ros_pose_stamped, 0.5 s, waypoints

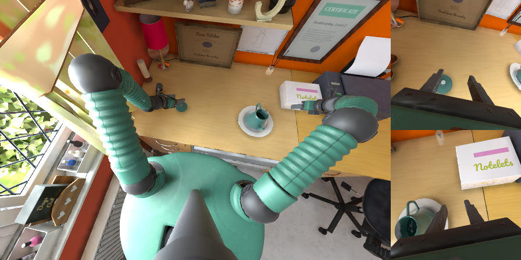R 611 -521 187, 48 6 -88, 13 -99 0, 45. L 544 207 174, 66 -33 -67, -33 -93 13, 64. Camera 88 10 871, 35 7 -93, 19 -98 0
right_pose: {position: {x: 0.6109, y: -0.5212, z: 0.1865}, orientation: {x: -0.967, y: -0.061, z: -0.248, w: 0.015}}
right_gripper: {position: 0.0449}
left_pose: {position: {x: 0.5442, y: 0.2067, z: 0.1737}, orientation: {x: 0.905, y: -0.128, z: 0.385, w: 0.127}}
left_gripper: {position: 0.0636}

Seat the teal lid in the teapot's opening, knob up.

right_pose: {position: {x: 0.5888, y: -0.5907, z: 0.2106}, orientation: {x: -0.967, y: -0.061, z: -0.248, w: 0.015}}
left_pose: {position: {x: 0.5688, y: 0.2156, z: 0.0965}, orientation: {x: 0.954, y: -0.061, z: 0.293, w: 0.024}}
left_gripper: {position: 0.0554}
